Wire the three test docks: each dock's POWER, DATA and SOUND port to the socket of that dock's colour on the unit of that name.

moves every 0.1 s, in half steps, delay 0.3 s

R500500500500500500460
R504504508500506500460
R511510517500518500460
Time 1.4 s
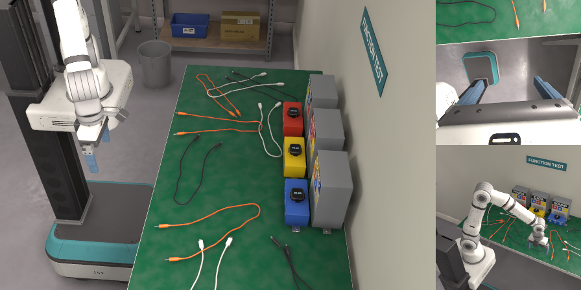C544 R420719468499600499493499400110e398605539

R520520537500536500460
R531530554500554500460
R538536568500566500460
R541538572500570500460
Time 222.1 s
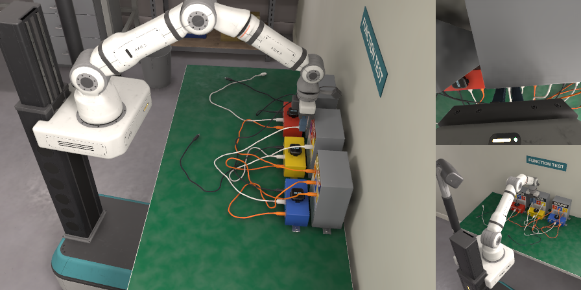C544 R571748529500600499491499400011e489648536

R510500499
R510498499
R512500499
R514500499500500496500
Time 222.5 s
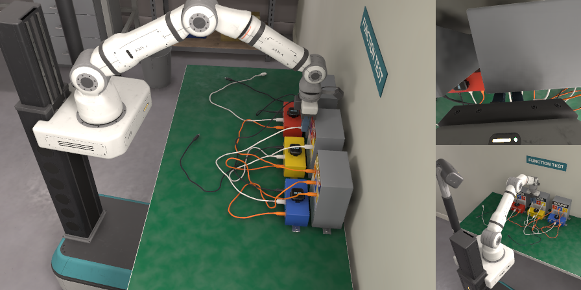C544 R573748529500600499491499400011e490650536

hold
hold
R518500499
R522500499500500494500
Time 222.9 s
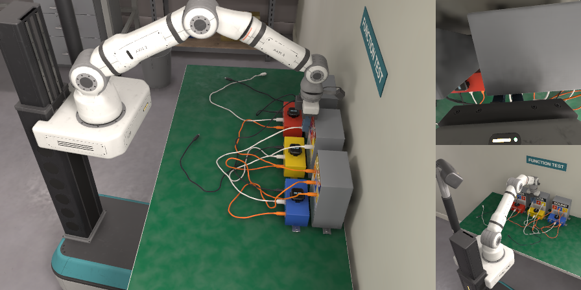C544 R573748529500600499491499400011e491651536

R526500496499500492500
R530500496
R528500496499500492500
R524500496499500490500
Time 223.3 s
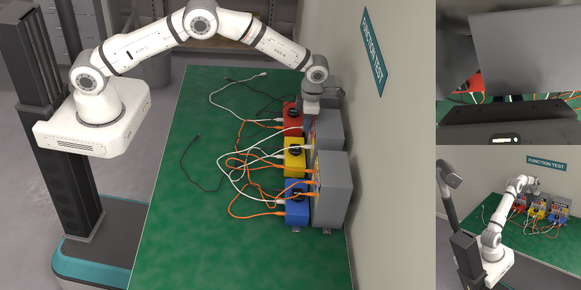C544 R574748529500600499491499400011e491652536

R514500497499500492500
R504498500500500496500
R500498500498500498500
R496498500498500500500
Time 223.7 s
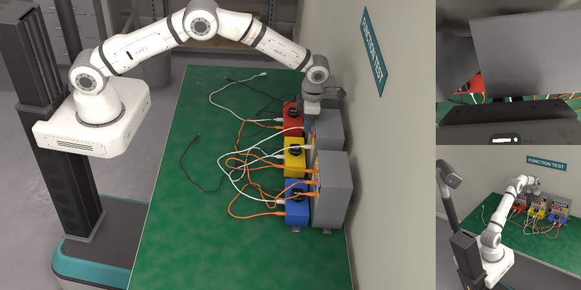C544 R574748529500600500491500400011e491651536

hold
hold
R496498500500500500514
hold
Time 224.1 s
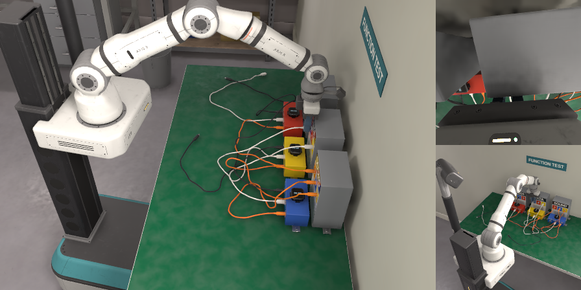C544 R574748529501600499491499400011e490650536

hold
hold
hold
hold
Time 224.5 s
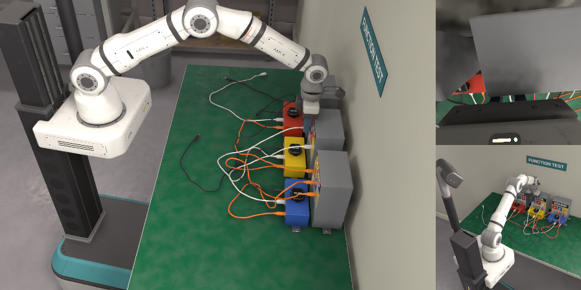C544 R574748529501600499491499400025e490650536

R494486500
R484472503500498500500
R460458509500490500500
R437458516500482500500
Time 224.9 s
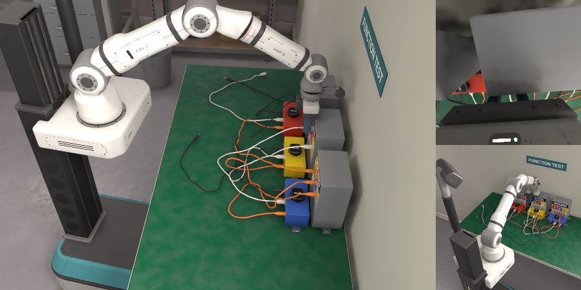C544 R574747529501600499491499400025e490649536

R417476525500474500500
R408498530500468502500
R406510530500466502500
R406512530500466500500
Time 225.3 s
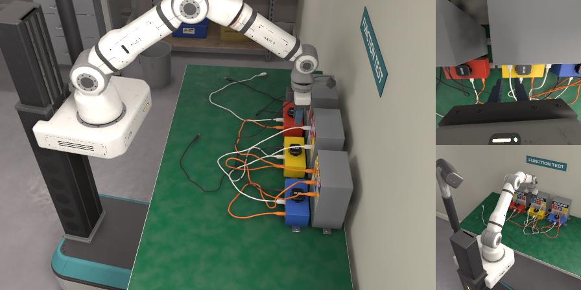C544 R561740532501600499503499400025e481636538

R406514528500466500500
R405518524500466502500
R407524522500464502500
R409528522500464502500
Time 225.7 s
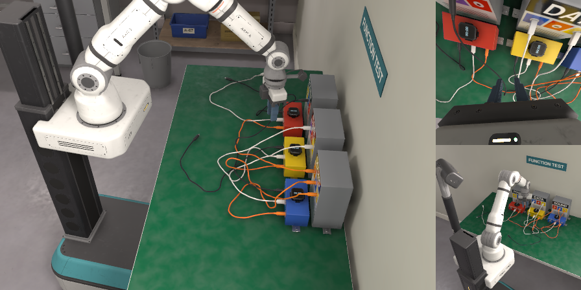C544 R541743539501600499529499404025e470624541

R409530520500466500500
R409534518500466500500
R409536516500466502500
R409536514500466502500
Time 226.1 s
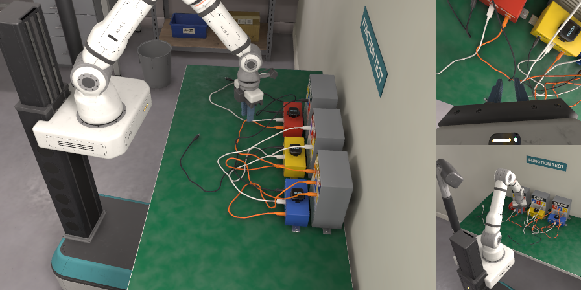C544 R521749544501600499553499415025e462618543

R409536514500466500500
R409536516500464500500
R415536515500466500500
R423532513500470500500
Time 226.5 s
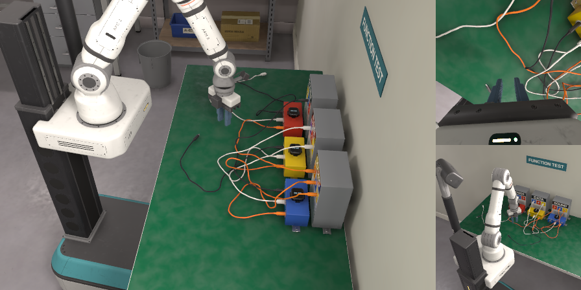C544 R501757547501600500573499432025e458616545

R442524510500478502500
R462514506500488502500
R482506503500494500500
R496502500
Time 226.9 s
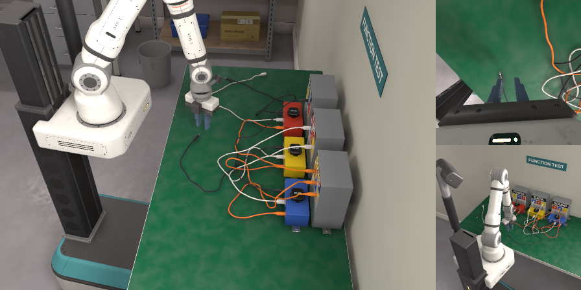C544 R485763550501600500586499450025e458616548

hold
hold
R496510498500502502500
R492522497
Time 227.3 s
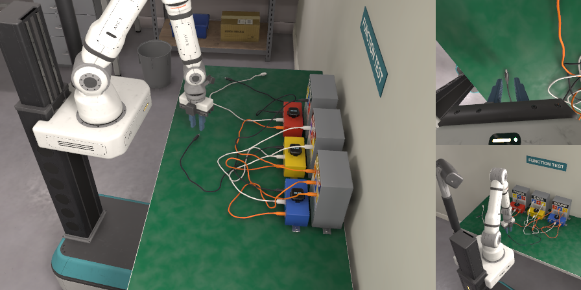C544 R482764550501600500588499452025e459616548

R492538495500504500500
R492546495500504500500
R494540496
R498530498
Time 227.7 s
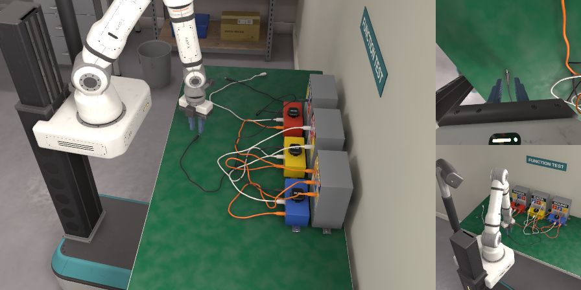C544 R481769549500600500587500450025e463619548

R500520500
R500514500
hold
hold
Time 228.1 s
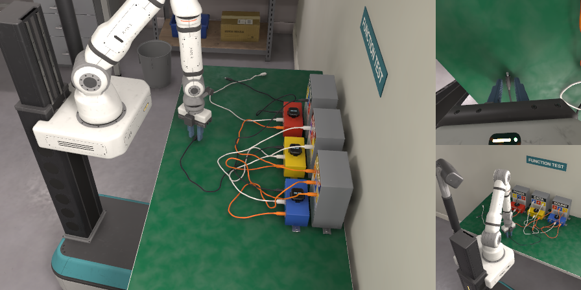C544 R480776549500600500586500450025e471625548

hold
R500502500500502500475
hold
R500502500500500500500
hold
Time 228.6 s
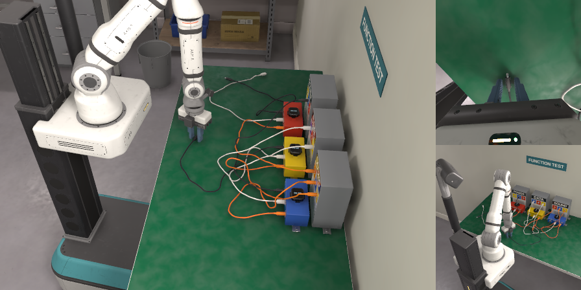C544 R480777549500600500586500449024e471626549

hold
hold
hold
hold
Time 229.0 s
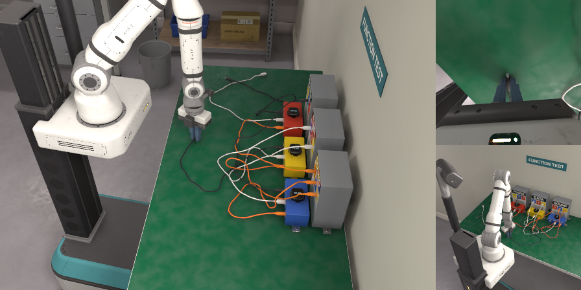C544 R480777549500600500586500449009e471626549

R504486502500504500500
R510466505500512500500
R519438511500522500500
R531418518500530500500
R546420525500534500500
R558434532500536502500
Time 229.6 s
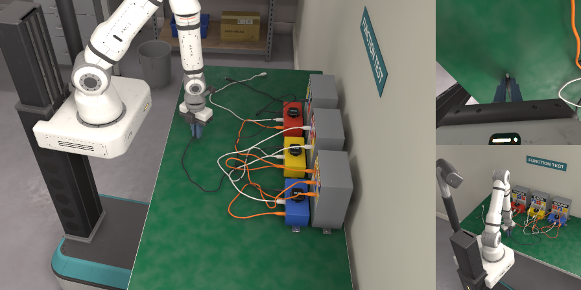C544 R483770550500600500581500442009e464620549

R571454538500538502500
R577468541500538500500
R581476543500536498500
R583478545502536500500
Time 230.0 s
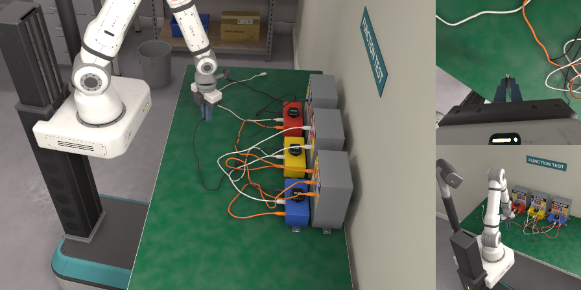C544 R497755558500600499560500420009e455614551

R585480545502538500500
R589482544500538500500
R595482542500536498500
R599482540500536498500
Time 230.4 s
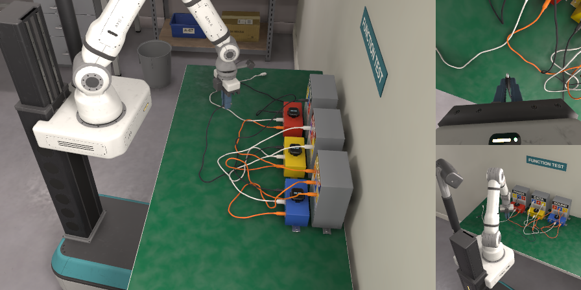C544 R513750566500600500539500408009e459617555

R602484536500534500500
R606486531500530500500
R608488523502524498500
R609492515502520498500
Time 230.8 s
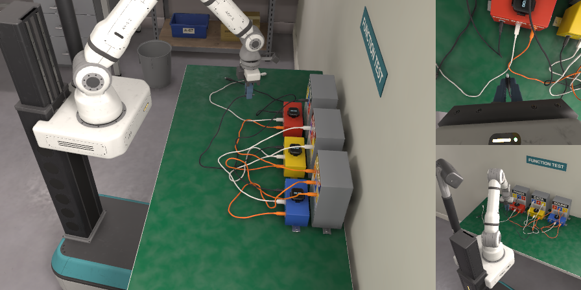C544 R534747575500600499513499401009e468625559

R605496509500516498500
R599502508500512500500
R584508505500510498500
R570514502500506498500
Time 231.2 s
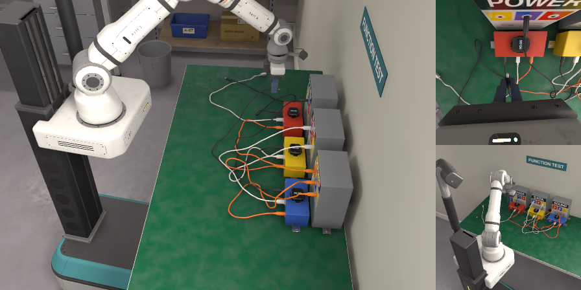C544 R557745578500600500497500400009e480638561

R552516501
R536516500
R518510499500502498500
hold
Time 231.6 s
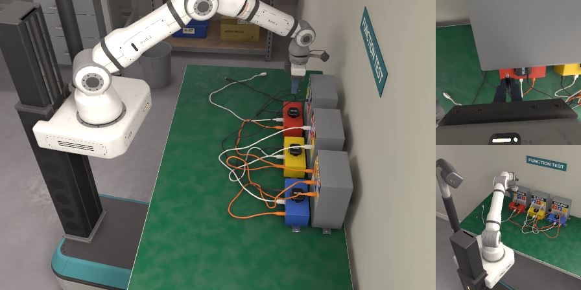C544 R574748579500600499492499400009e490653561

R498500500500500500500
hold
R500500500
R504498500
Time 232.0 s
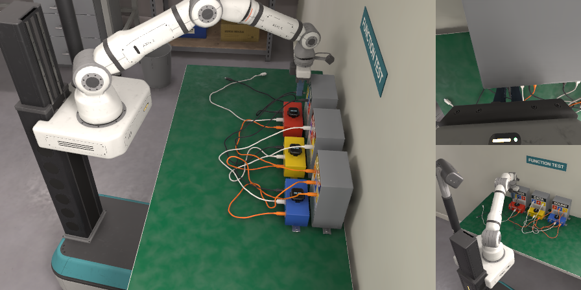C544 R575749579500600499491499400009e491655561

R510496501500500498500
R512498501
R510498499
R508500499
R510498499
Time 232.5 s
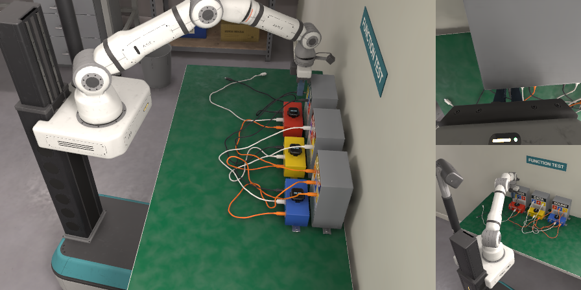C544 R577749579501600499491499400009e492657562

R510500499500500498500
R512500499
hold
hold
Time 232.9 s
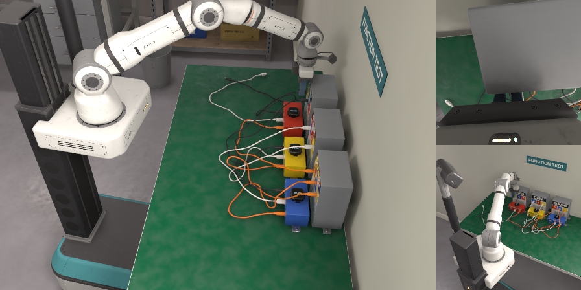C544 R578749579500600499491499400009e493659562

hold
R516500499
R524500498500500494500
R530500498
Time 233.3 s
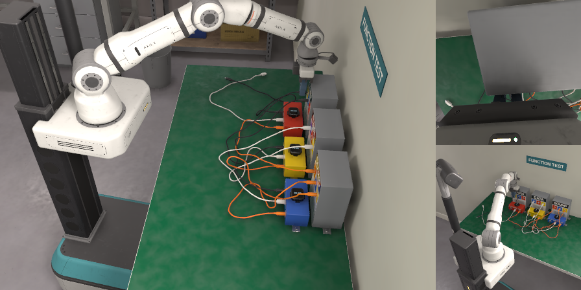C544 R578749579500600499491499400009e493659562

R532500498501500492500
R528500498501500492500
hold
R528500498499500490500
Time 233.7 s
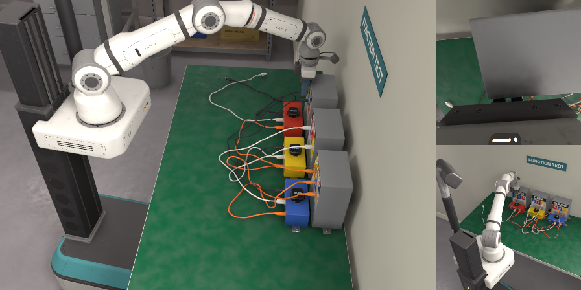C544 R580749579500600499491499400009e494662562

R526500498
R516500499500500494500
R504500500502500496500
R500500500502500498500
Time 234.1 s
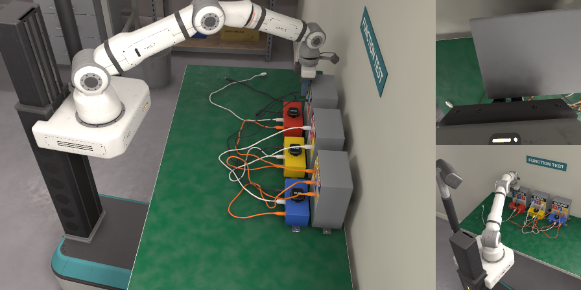C544 R580749579500600499491499400009e494662562

R496498500
hold
hold
R496498500500500500516
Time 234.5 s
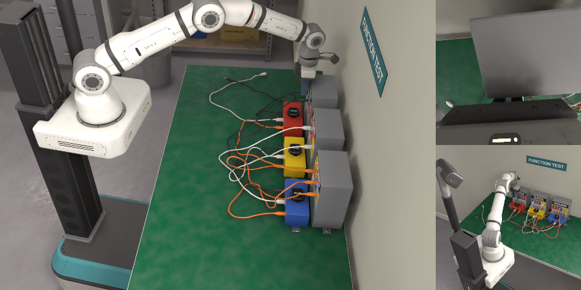C544 R580749579501600500491500400009e493659561

hold
hold
hold
hold
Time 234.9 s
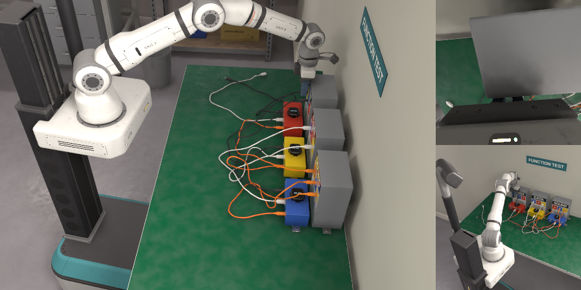C544 R579748579501600500491500400020e493659561

hold
R494486500
R484472505500496500500
R465470520500476500500
R448480537498454500500
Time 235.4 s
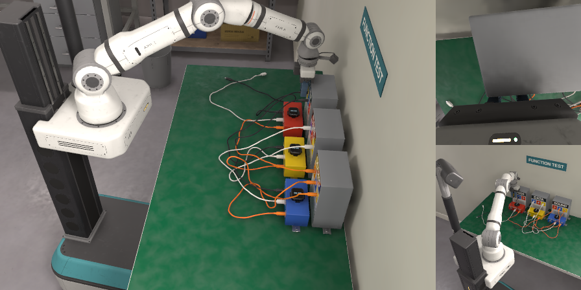C544 R579748579501600500491500400025e493658561

R441498550498438500500
R439512556500432500500
R439520556500428502500
R439520556500428502500
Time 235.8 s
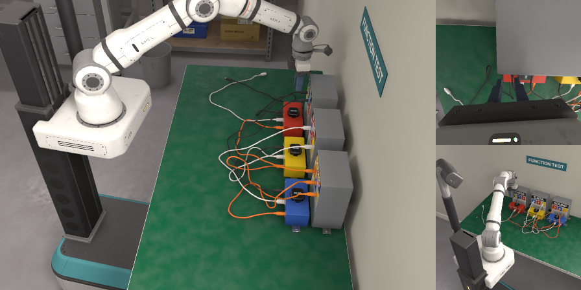C544 R571743584501600499514499401025e486648565

R440520558500428500500
R439520556500428500500
R439520556500428500500
R439520556500428502500
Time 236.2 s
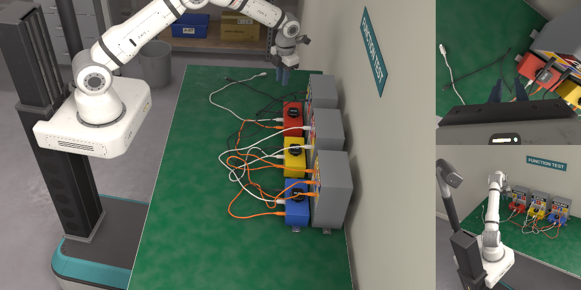C544 R558748597501600500563499422025e481643571

R439520556500428502500
R439520556502430500500
R439520556502430500500
R439520556500428500500
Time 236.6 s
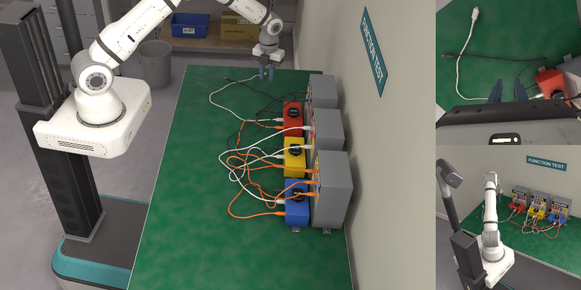C544 R545752609500600500594499467025e475640578

R439522556500428500500
R441520556500428500500
R441520556500428500500
R439520556500428500500
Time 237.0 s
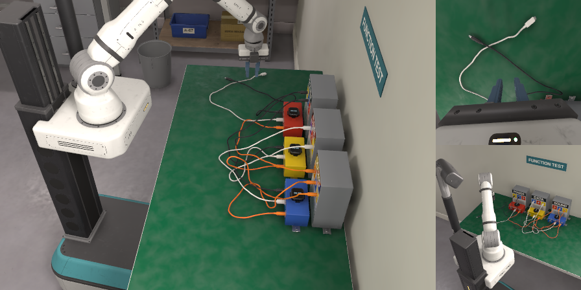C544 R532757621501600500598499520025e470638585

R441520554500432500500
R447518549500436500500
R458514539500450500500
R474510526500468502500
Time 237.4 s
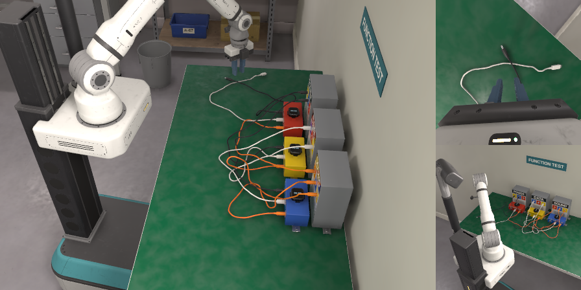C544 R517762635501600500570500572025e465639593

R487504511502486502500
R496500502502496500500
hold
hold
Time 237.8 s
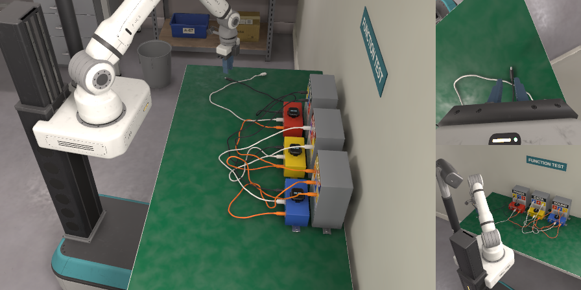C544 R511764641500600500549500587025e462640597

R506510502500502500500
R510524501
R514540501500504500500
R514548501500504500500
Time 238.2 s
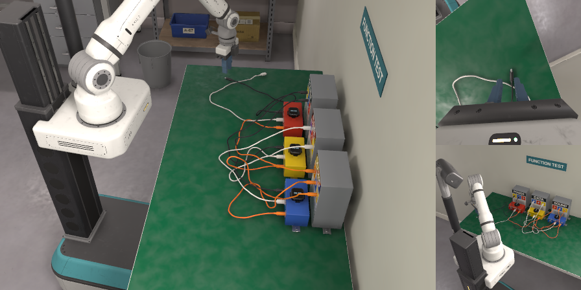C544 R511764641501600500548499588025e463640597

R508542501
R502530500
R500520500
R500514500
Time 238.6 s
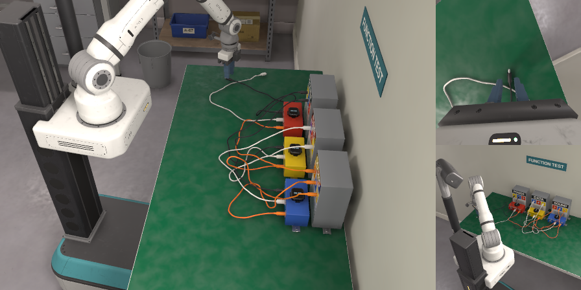C544 R514773641500600500550500586025e467647599

hold
hold
R500502500500500500475
hold
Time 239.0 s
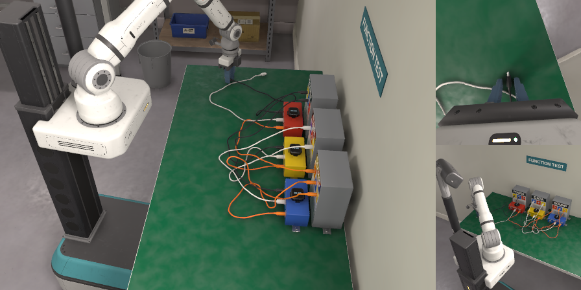C544 R514777641500600500550500586025e468649600

hold
hold
hold
hold
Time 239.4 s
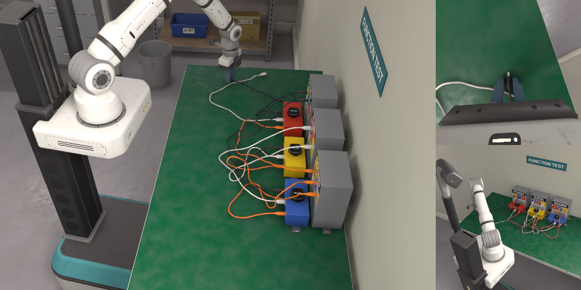C544 R514777641500600500550500586009e468649600

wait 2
R500486500500506500500
R502468496500514500500
R505440486500526500500
R508420475500540500500
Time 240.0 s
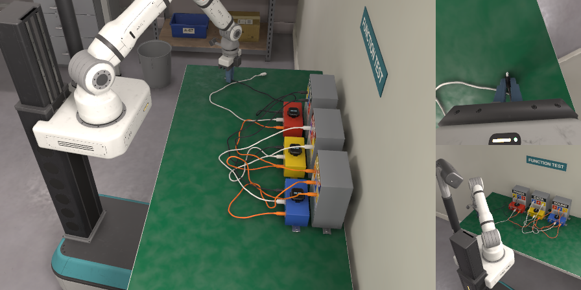C544 R514776641500600500552500586009e467648600

R514414461500554500500
R519424447500562500500
R524444434500566502500
R527462426498568502500
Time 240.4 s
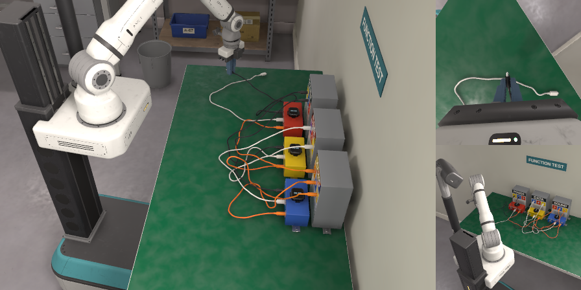C544 R516759634501600500578499563009e464638593

R529474424498570500500
R529478424498570500500
R531480424500570500500
R531482422500568500500
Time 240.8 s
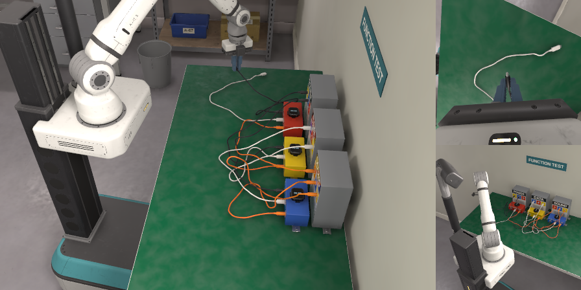C544 R522751618500600500599500516009e464631583

R531482422500568500500
R533480422498570500500
R537482421498570500500
R543484421500568500500
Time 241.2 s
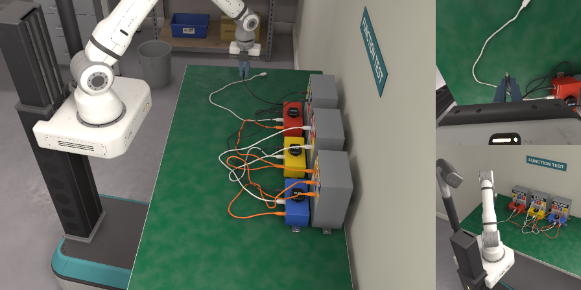C544 R528747604500600501596500471009e465627573

R549488421500568500500
R555490418498568500500
R561492420498568500500
R567496422500566500500
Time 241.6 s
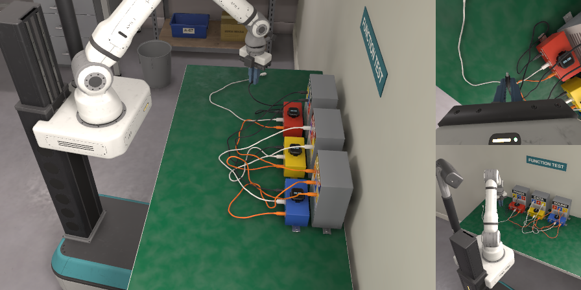C544 R537744587500600500569500427009e469627564

R571500423500560500500
R574504429498556500500
R572506439498548498500
R567512450500540498500
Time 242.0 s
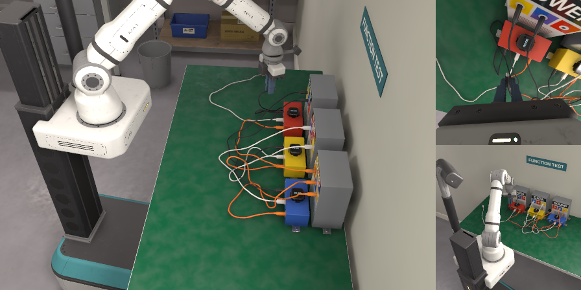C544 R551743569500600500526500403009e476632556

R560516462500528498500
R552520473500518500500
R539520485500510500500
R528518494
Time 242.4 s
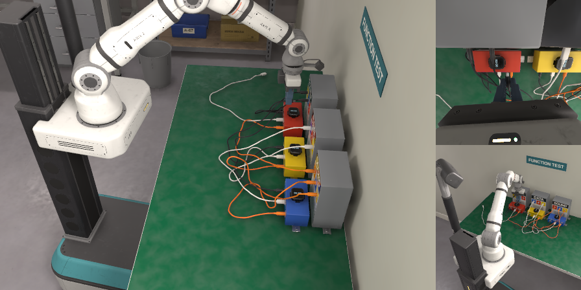C544 R567746557500600499494499400009e485642551

R514508499
R504502500
hold
hold
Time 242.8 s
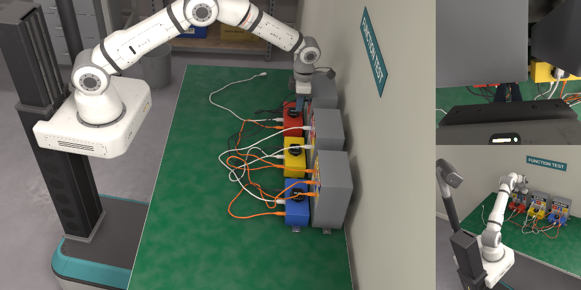C544 R572749556500600500491499400009e490649550

R504498500500502498500
R510498499
R512498499
R510500499
R508500499
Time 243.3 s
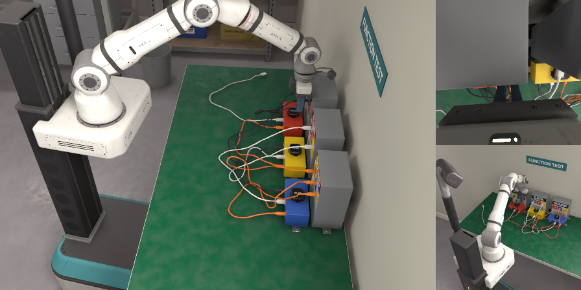C544 R573749556501600499491500400009e490649550

R510498499500500498500
R512498499
R512498499
R512498499500500496500
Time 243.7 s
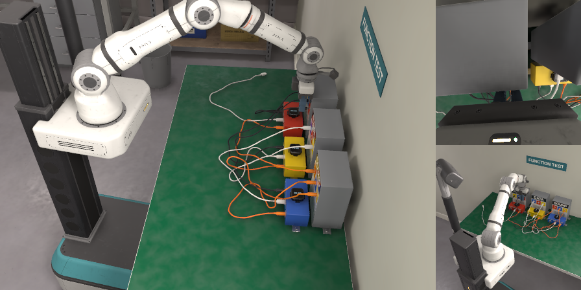C544 R575749556501600499491499400009e491651550

hold
hold
R518500497
R524500496500498494500
R530500496
